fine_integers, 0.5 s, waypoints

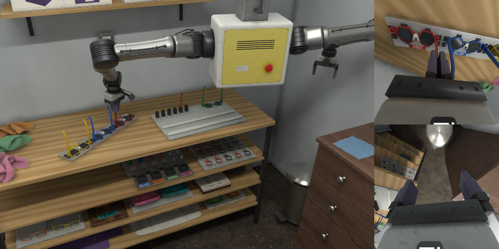R 241 -520 245, 0 0 -100, -57 -82 0, 94. L 214 604 120, 4 4 -100, -76 65 -1, 5. Base. Camera -1389 459 959, 85 -12 -51, -14 -99 0
24060,-52037,24527,-29957,9406,24,9400,21351,60434,12046,-12996,27999,269,496,0,0,0

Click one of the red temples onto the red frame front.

24074,-52015,24525,-29953,9406,25,9400,21401,60468,10725,-13014,27993,281,0,-7,3,3
